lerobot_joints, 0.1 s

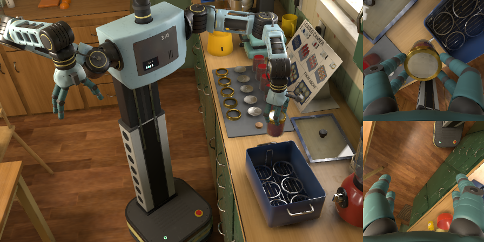R joints 41 134 -13 119 -44 101 102, 264 -393 1410, 0 0 -100, 0 100 0, 112, tips 19 -66 131, 19 66 131, -19 66 131, -19 -66 131. L joints 81 48 -84 92 -98 92 -27, 510 244 1138, -1 6 -100, 32 -95 -6, 56, tips 20 35 130, 19 -38 131, -19 -36 131, -19 34 130. Torso joints 906. Base. Camera 1195 -673 2081, -62 44 -65, 62 78 -8
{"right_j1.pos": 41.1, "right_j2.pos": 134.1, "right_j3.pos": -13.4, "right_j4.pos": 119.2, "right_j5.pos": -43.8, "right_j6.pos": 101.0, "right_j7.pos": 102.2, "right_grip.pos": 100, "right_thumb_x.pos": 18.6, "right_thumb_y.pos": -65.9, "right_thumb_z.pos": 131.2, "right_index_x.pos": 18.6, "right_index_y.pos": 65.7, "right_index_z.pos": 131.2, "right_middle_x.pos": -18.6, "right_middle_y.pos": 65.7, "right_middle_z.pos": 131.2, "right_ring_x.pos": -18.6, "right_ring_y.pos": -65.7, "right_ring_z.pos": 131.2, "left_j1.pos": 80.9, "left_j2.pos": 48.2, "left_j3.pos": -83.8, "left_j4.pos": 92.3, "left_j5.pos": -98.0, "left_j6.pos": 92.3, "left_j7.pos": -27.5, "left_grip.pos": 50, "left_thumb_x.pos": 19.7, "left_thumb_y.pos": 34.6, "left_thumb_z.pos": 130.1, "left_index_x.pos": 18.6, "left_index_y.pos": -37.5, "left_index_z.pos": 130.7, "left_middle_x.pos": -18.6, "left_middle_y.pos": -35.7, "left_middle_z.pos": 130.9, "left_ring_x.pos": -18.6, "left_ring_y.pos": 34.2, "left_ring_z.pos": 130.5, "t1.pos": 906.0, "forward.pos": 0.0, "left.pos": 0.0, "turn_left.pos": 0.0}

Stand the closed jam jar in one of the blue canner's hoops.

{"right_j1.pos": 41.0, "right_j2.pos": 134.1, "right_j3.pos": -13.3, "right_j4.pos": 118.9, "right_j5.pos": -43.7, "right_j6.pos": 101.3, "right_j7.pos": 102.1, "right_grip.pos": 100, "right_thumb_x.pos": 18.6, "right_thumb_y.pos": -65.8, "right_thumb_z.pos": 131.2, "right_index_x.pos": 18.6, "right_index_y.pos": 65.7, "right_index_z.pos": 131.2, "right_middle_x.pos": -18.6, "right_middle_y.pos": 65.7, "right_middle_z.pos": 131.2, "right_ring_x.pos": -18.6, "right_ring_y.pos": -65.7, "right_ring_z.pos": 131.2, "left_j1.pos": 84.7, "left_j2.pos": 33.0, "left_j3.pos": -83.1, "left_j4.pos": 77.9, "left_j5.pos": -95.7, "left_j6.pos": 96.9, "left_j7.pos": 0.7, "left_grip.pos": 37, "left_thumb_x.pos": 18.5, "left_thumb_y.pos": 12.5, "left_thumb_z.pos": 125.4, "left_index_x.pos": 18.6, "left_index_y.pos": -0.2, "left_index_z.pos": 119.4, "left_middle_x.pos": -18.6, "left_middle_y.pos": -0.3, "left_middle_z.pos": 120.5, "left_ring_x.pos": -18.6, "left_ring_y.pos": 0.6, "left_ring_z.pos": 120.4, "t1.pos": 904.7, "forward.pos": -0.2, "left.pos": 0.1, "turn_left.pos": 0.0}
